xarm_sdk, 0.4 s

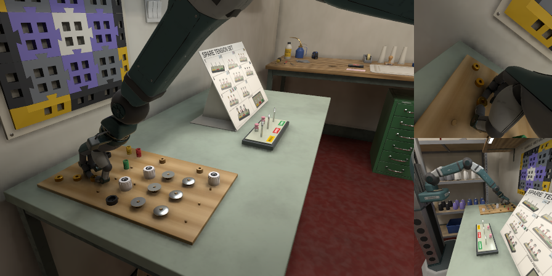R 765 -18 4, 3 13 -99, 97 -23 0, 6, tips 18 31 106, 18 61 107, 6 44 70. Base. Camera 316 395 375, 32 -85 -42, -93 -36 0
arm.set_servo_cartesian([765.1, -17.9, 4.1, -180.0, -7.6, 76.7])
arm.set_gripper_position(54)
arm.move_thumb(17.7, 31.2, 105.9)
arm.move_index(18.0, 60.8, 107.5)
arm.move_middle(6.4, 43.7, 70.4)
base.move(0.0, 0.0, 0.0)

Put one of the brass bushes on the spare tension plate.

arm.set_servo_cartesian([764.3, -17.2, 10.1, -179.9, -7.5, 76.6])
arm.set_gripper_position(17)
arm.move_thumb(17.6, 33.8, 105.0)
arm.move_index(19.0, 56.7, 106.5)
arm.move_middle(6.4, 43.7, 65.9)
base.move(0.2, 0.0, 0.0)
